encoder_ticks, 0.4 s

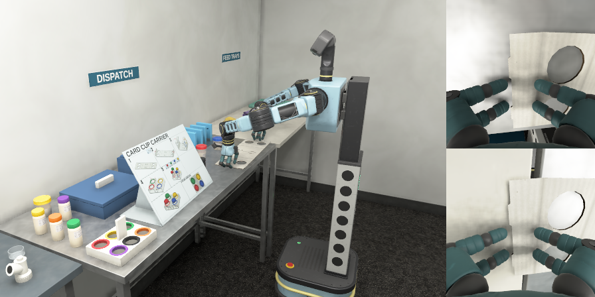R joints 78 56 -101 100 -94 66 134, 461 -232 846, 0 14 -99, 0 99 14, 34, tips 19 -25 109, 19 25 110, -19 25 110, -19 -25 109. L joints 78 58 -101 99 -94 65 -49, 463 245 846, 0 -14 -99, 0 -99 14, 33, tips 19 25 110, 19 -24 109, -19 -24 109, -19 25 110. Torso joints 720. Base. Camera -180 1818 1530, 37 -87 -32, -92 -40 0
2938,2689,903,3185,973,2794,3571,34,19,-25,109,19,25,110,-19,25,110,-19,-25,109,2941,2703,900,3176,981,2792,1496,33,19,25,110,19,-24,109,-19,-24,109,-19,25,110,720,0,0,2048

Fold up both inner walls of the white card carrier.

2940,2680,906,3191,972,2797,3586,36,19,-27,111,19,26,110,-19,26,110,-19,-27,111,2943,2698,902,3184,982,2795,1509,36,19,25,110,19,-27,111,-19,-27,111,-19,26,110,720,0,0,2048
